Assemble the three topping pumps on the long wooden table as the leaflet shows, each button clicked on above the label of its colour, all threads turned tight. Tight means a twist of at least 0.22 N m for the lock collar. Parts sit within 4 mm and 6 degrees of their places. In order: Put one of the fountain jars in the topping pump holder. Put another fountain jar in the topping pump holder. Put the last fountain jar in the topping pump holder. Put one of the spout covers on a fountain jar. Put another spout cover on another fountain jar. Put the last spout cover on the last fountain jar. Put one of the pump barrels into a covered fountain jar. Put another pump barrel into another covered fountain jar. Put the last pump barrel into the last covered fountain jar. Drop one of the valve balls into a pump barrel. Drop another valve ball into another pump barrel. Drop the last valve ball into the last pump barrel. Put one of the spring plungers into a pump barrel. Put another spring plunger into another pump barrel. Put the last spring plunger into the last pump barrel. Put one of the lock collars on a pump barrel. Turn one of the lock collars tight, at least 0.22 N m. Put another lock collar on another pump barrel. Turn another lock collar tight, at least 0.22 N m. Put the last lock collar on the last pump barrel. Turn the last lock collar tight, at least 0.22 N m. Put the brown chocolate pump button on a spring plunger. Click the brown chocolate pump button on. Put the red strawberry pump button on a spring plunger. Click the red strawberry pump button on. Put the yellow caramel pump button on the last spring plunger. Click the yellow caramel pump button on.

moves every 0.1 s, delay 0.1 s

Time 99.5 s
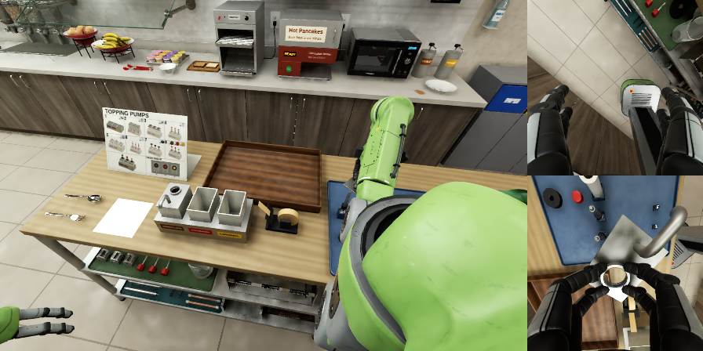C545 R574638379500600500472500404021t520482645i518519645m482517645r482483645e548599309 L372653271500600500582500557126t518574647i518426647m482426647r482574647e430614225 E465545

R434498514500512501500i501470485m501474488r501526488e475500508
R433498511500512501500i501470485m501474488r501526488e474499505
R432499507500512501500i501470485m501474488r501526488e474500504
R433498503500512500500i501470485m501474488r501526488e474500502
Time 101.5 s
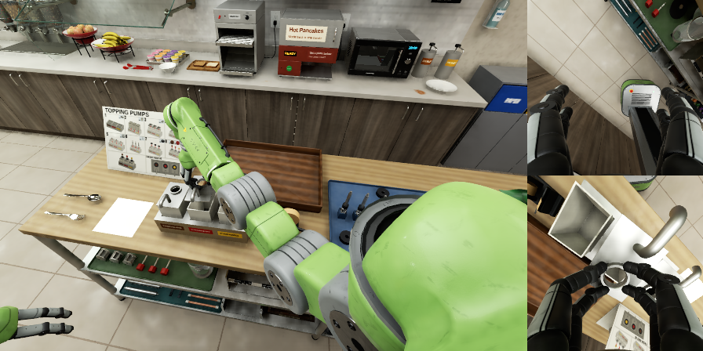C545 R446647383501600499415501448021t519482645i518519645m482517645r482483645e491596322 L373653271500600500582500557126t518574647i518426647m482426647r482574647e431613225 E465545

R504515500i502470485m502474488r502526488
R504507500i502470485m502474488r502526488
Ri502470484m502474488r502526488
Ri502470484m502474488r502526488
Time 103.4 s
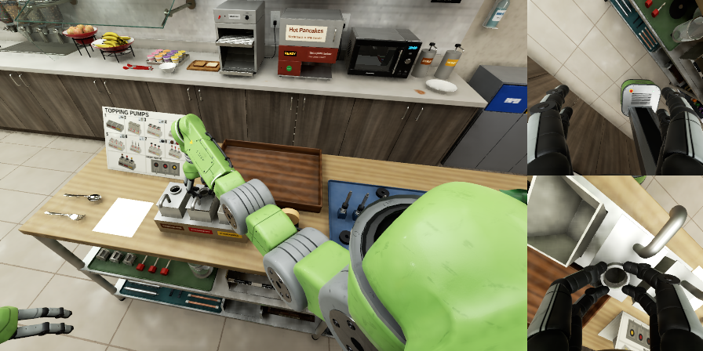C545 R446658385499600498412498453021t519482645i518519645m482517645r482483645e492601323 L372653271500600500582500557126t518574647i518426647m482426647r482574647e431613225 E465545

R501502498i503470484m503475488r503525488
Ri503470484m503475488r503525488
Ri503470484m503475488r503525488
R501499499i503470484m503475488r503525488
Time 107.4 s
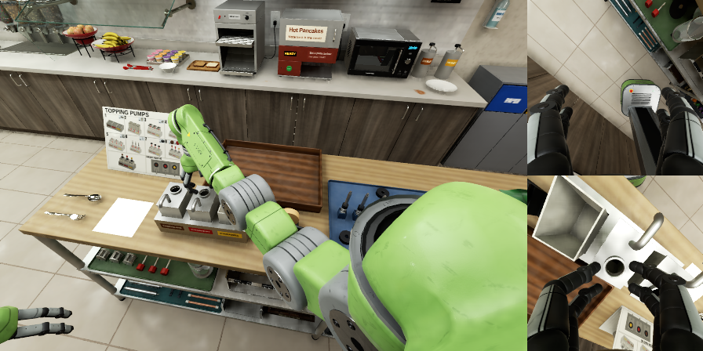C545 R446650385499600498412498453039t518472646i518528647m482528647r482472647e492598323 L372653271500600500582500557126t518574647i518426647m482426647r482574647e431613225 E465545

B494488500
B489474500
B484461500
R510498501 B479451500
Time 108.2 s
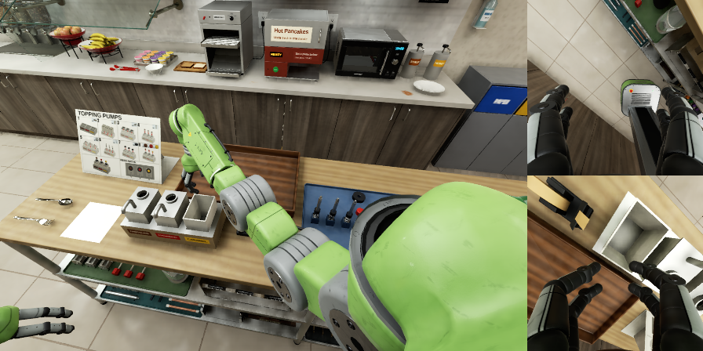C545 R446650384498600498412498453039t518472646i518528647m482528647r482472647e490598323 L372652271499600500582501557126t518574647i518426647m482426647r482574647e429613225 E465545

B481455500
B485466500
B491479500
hold
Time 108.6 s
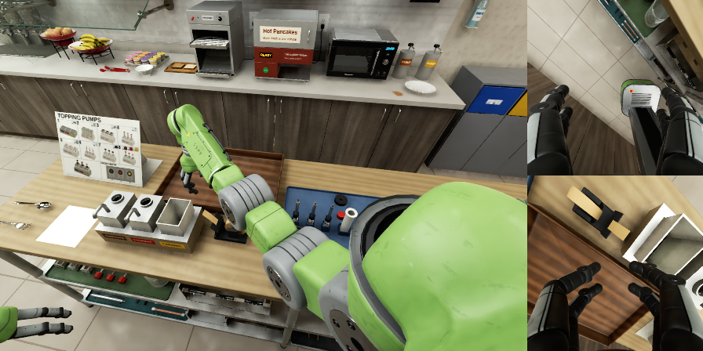C545 R445650384498600498412497453039t518472646i518528647m482528647r482472647e489597323 L371652270499600500582501557126t518574647i518426647m482426647r482574647e428613225 E465545

hold
hold
hold
hold
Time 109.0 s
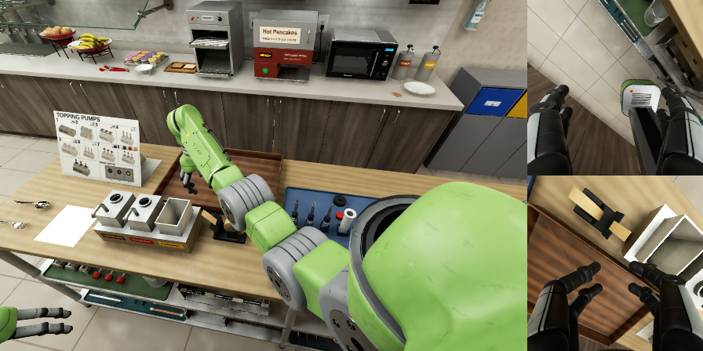C545 R447650385499600498412498453039t518472646i518528647m482528647r482472647e493597323 L373653271500600500582500557126t518574647i518426647m482426647r482574647e432613225 E465545

hold
hold
hold
hold
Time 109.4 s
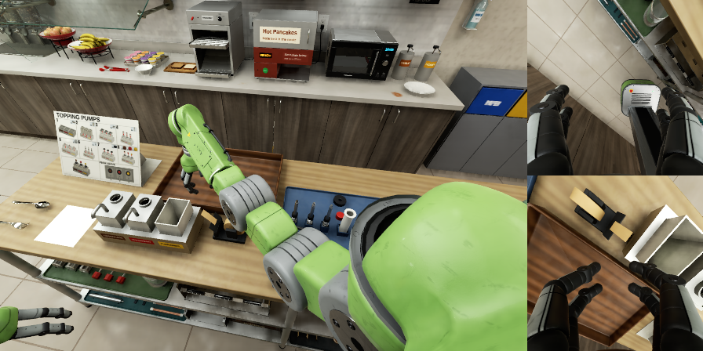C545 R446650384499600498412498453039t518472646i518528647m482528647r482472647e491598323 L372652271500600500582500557126t518574647i518426647m482426647r482574647e430613225 E465545

hold
R514499496500502500500t500497500i500503500m500503500r500497500
R532499494501505500500
R551500491501508500500r500498500
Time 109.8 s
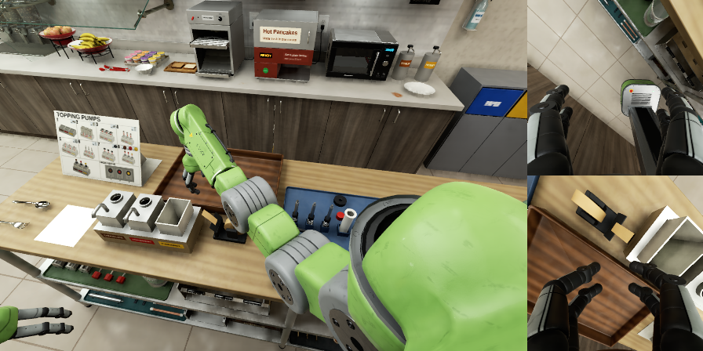C545 R452650384499600499411498455043t518470646i518530647m482529647r482470647e497601321 L373653271500600500582500557126t518574647i518426647m482426647r482574647e432613225 E465545

R562499490500510499500i500501500
R568500489500510499500
R568500490500511498500
R568501490499512498500
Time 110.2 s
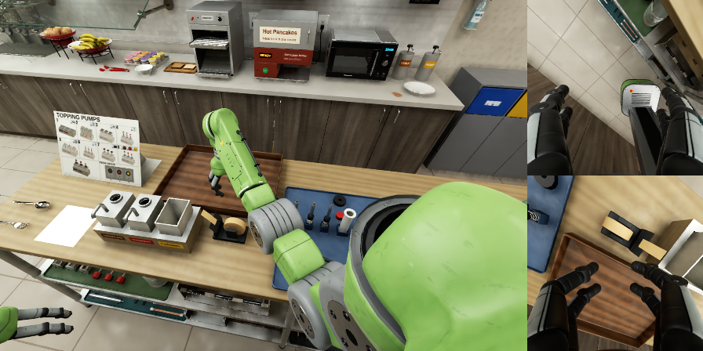C545 R477650380499600501405499469045t518469646i518530647m482530647r482470647e510609313 L372653271500600500582500557126t518574647i518426647m482426647r482574647e430613225 E465545

R567500492499513498500
R568500493499513499500
R569500494499514499500
R570500494499515499500
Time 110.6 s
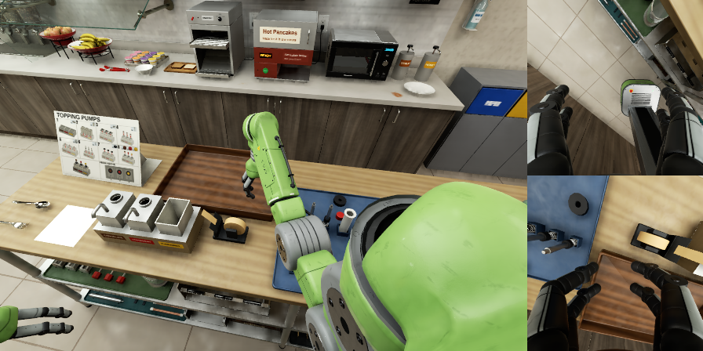C545 R505650377499600500401499487045t518469646i518530647m482530647r482470647e523611306 L372653271500600500582500557126t518574647i518426647m482426647r482574647e430613225 E465545

R570500495500515499500
R569500497500516499500
R569500497499517499500
R569500496499517499500
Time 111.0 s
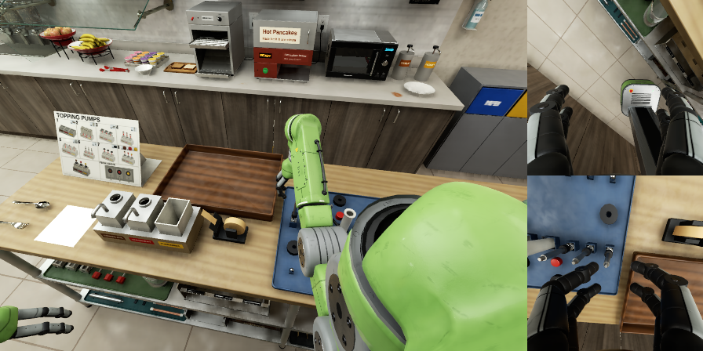C545 R532650376499600500400499509045t518469646i518530647m482530647r482470647e533612303 L372653271500600500582500557126t518574647i518426647m482426647r482574647e430613226 E465545

R569500494500516499500
R568500490500516499500
R567499487500517499500
R567499484500517499500
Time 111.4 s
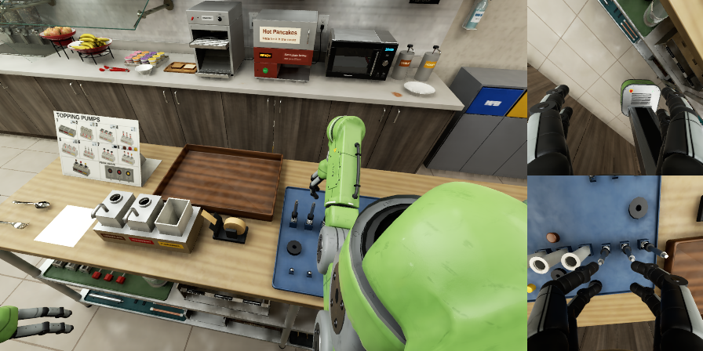C545 R560650373500600500405499532045t518469646i518530647m482530647r482470647e543612302 L372653271500600500582500557126t518574647i518426647m482426647r482574647e430613225 E465545

R566499482500516499500
R566499481500516499500
R566499481500516499500
R566500481500515499500
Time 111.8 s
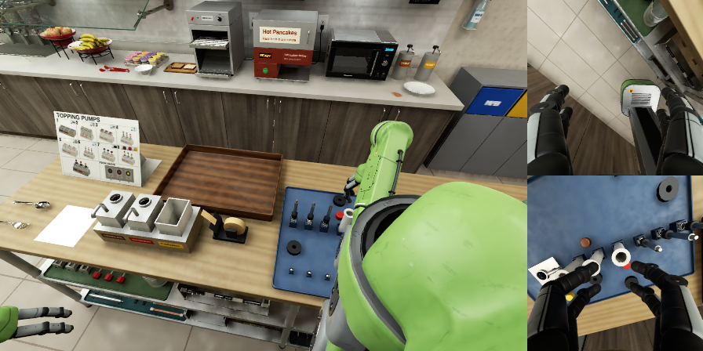C545 R587650366499600500415499553045t518469646i518530647m482530647r482470647e553612301 L372653271500600500582500557126t518574647i518426647m482426647r482574647e430613226 E465545

R566499482500514499500
R566499484500514499500
R566499486500513499500
R567499487500512499500
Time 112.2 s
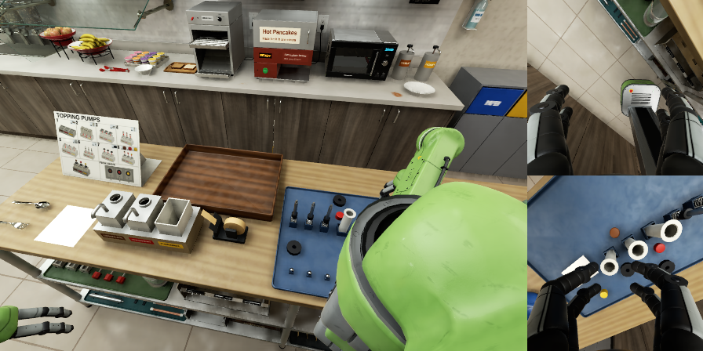C545 R614650360499600500427500569045t518469646i518530647m482530647r482470647e567610304 L372653271500600500582500557126t518574647i518426647m482426647r482574647e430613226 E465545

R567499488500512499500
R566504489500511499500
R562512489501510498500
R547528492501508498500e526491501 Le500501500
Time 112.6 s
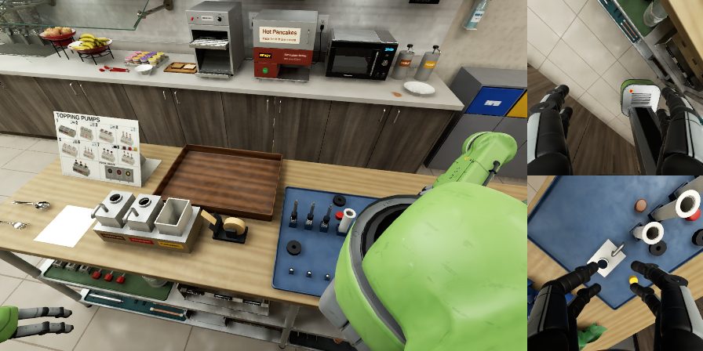C545 R641653355499600499439500579045t518469646i518530647m482530647r482470647e584605307 L372653271500600500582500557126t518574647i518426647m482426647r482574647e429613225 E465545

R530540495501506498500
R512540498
R503533499
R499521500
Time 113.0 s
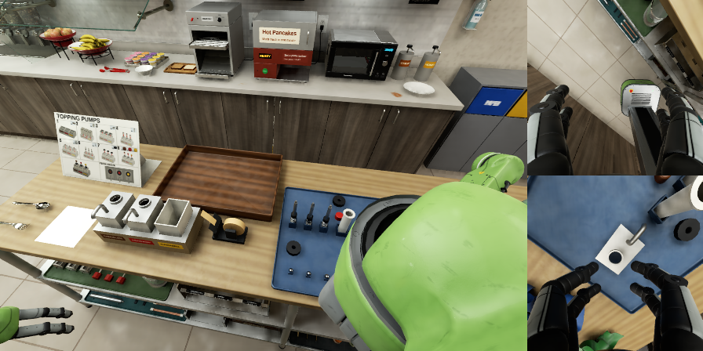C545 R649669354499600499443500582045t518469646i518530647m482530647r482470647e588606307 L371653271500600500582500557126t518574647i518426647m482426647r482574647e429614226 E465545

R499512499
R499505499
hold
hold
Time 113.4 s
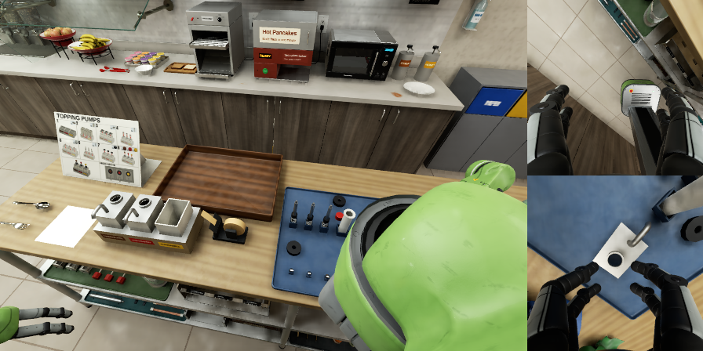C545 R649672354500600499443501582045t518469646i518530647m482530647r482470647e588608307 L372653271500600500582500557126t518574647i518426647m482426647r482574647e429614226 E465545

hold
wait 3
R498499499
hold
hold
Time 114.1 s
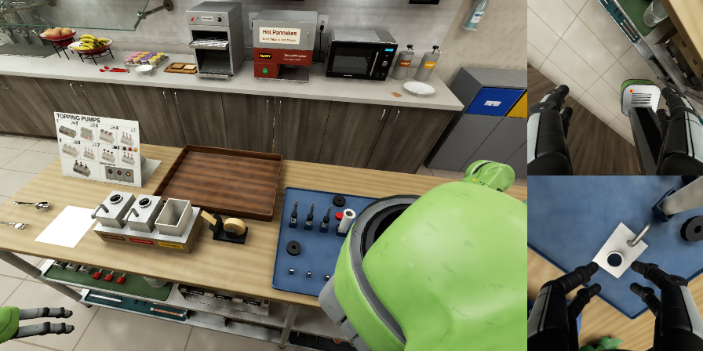C545 R648672354500600500443501582045t518469646i518530647m482530647r482470647e587608307 L371653271500600500582500557126t518574647i518426647m482426647r482574647e429614226 E465545

R499498498
hold
R500500498
R501512498
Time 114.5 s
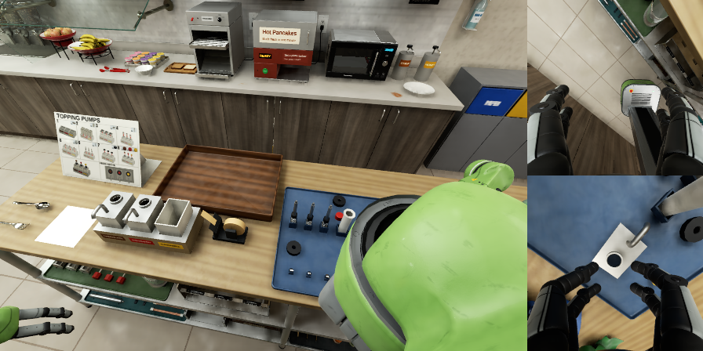C545 R648672354500600500443501582045t518469646i518530647m482530647r482470647e587609307 L371653271500600500582500557126t518574647i518426647m482426647r482574647e429614226 E465545

R502526498
R502536498501500500500
R501538499
R500533498
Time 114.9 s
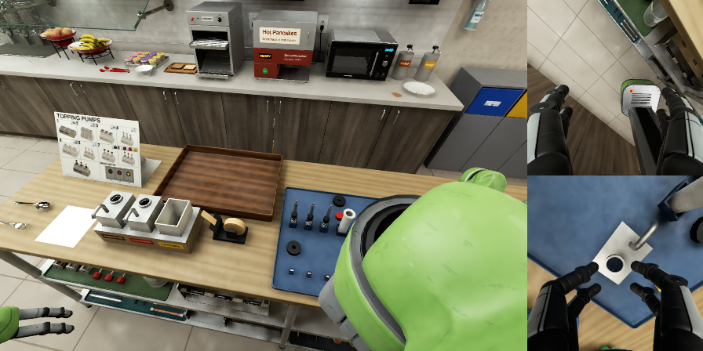C545 R649683354500600500443500582045t518469646i518530647m482530647r482470647e589610307 L372653271500600500582500557126t518574647i518426647m482426647r482574647e429614226 E465545

R499524499
R499515499
R500508499
hold
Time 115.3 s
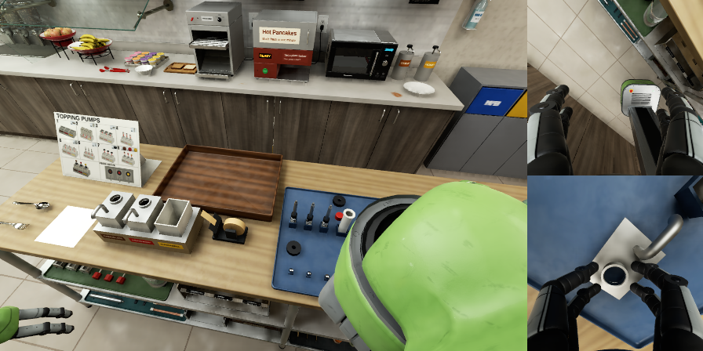C545 R649693354500600500443500582045t518469646i518530647m482530647r482470647e590610308 L371653271500600500582500557126t518574647i518426647m482426647r482574647e429614225 E465545

hold
hold
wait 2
Rt500505500i500495500m500495500r500506500
R499499498t500510500i500489500m500489500r500511500
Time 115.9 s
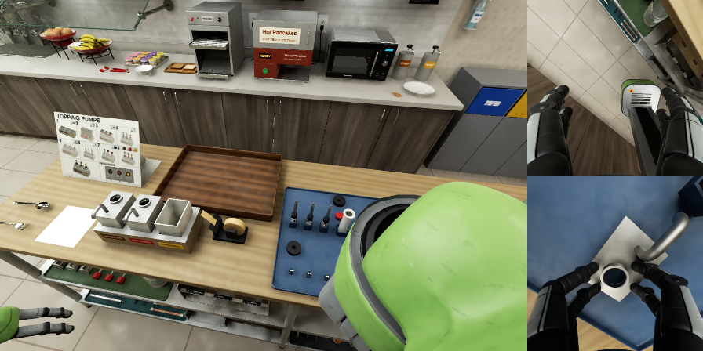C545 R649693354500600500443500582043t518470646i518530647m482530647r482471647e590610308 L371653271500600500582500557126t518574647i518426647m482426647r482574647e429614226 E465545

Rt500512500i500488500m500488500r500513500
Rt500503500i500497499m500497499r500503499
Rt500507498i500488496m500488496r500513496
Rt500514494i500479491m500477491r500523490
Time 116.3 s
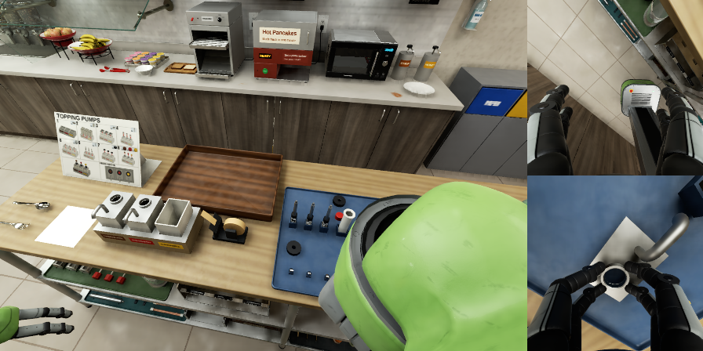C545 R649693354500600500443500582025t519479646i518520646m482522646r482479647e590610308 L371653271500600500582500557126t518574647i518426647m482426647r482574647e429614226 E465545

Rt500519491i500472487m500471487r500530486
Rt500518492i500473487m500470486r500531485
Rm500472487
Rt499516493
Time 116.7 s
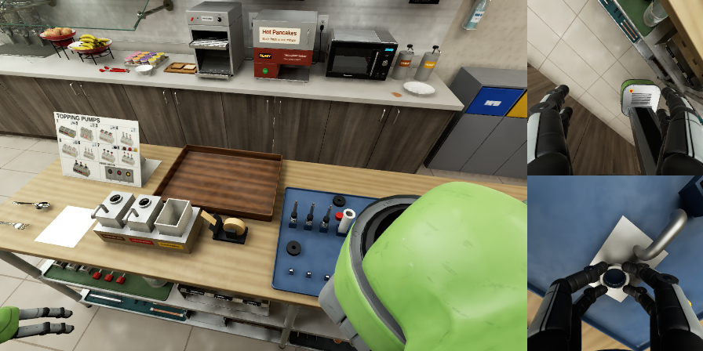C545 R649694354500600500443500582018t520483645i518517645m482518645r482481646e590610308 L371653271500600500582500557126t518574647i518426647m482426647r482574647e429614225 E465545

R500492499
R500479499
R500463499
R499448498t499517492i500472486m500471486r500532484
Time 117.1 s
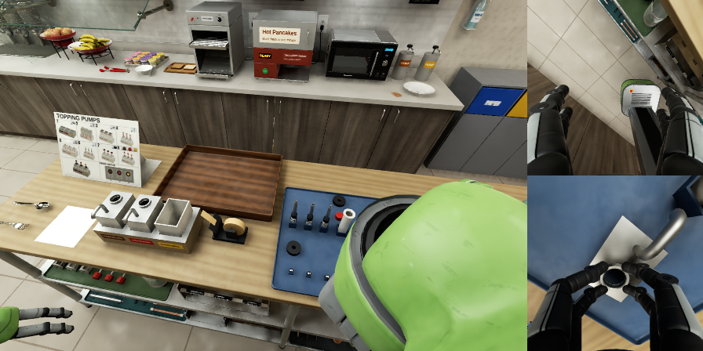C545 R649686354501600500443500582018t520483645i518517645m482518645r482481646e588611307 L371653271500600500582500557126t518574647i518426647m482426647r482574647e429614225 E465545

R499438498
R499433498
R497433499
R494433500499499501500
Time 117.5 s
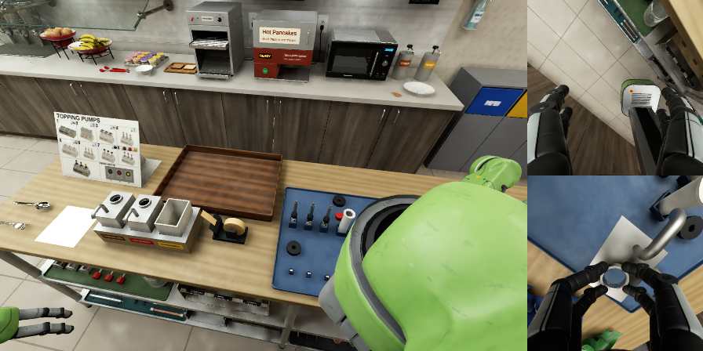C545 R649661354501600501443500582017t520484644i518517645m482518645r482481646e587606306 L371653271500600500582500557126t518574647i518426647m482426647r482574647e429614226 E465545

R484437502499497501500
R467448504499495501500
R451463507500493502500
R440478509500491502500
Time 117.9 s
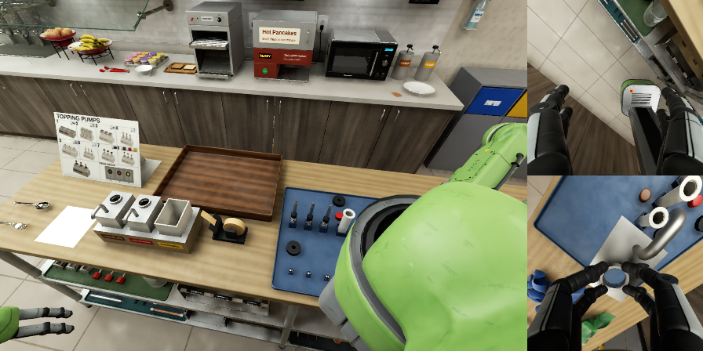C545 R637640356501600501438500578017t520484644i518517645m482518645r482481646e580599306 L371653271500600500582500557126t518574647i518426647m482426647r482574647e429614226 E465545

R435490511499490501500
R434497513499489501500
R436499517499488502500
R438499522499487502500
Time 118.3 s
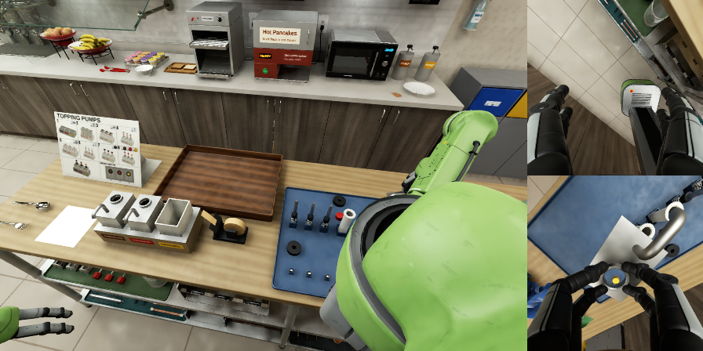C545 R612638362501600501427500568017t520484644i518517645m482518645r482481646e566602305 L372653271500600500582500557126t518574647i518426647m482426647r482574647e430614226 E465545

R440499526499487501500
R441499528499487501500
R440499529500486501500
R439499526500486501500t498516493i501472486m501471485r501532484
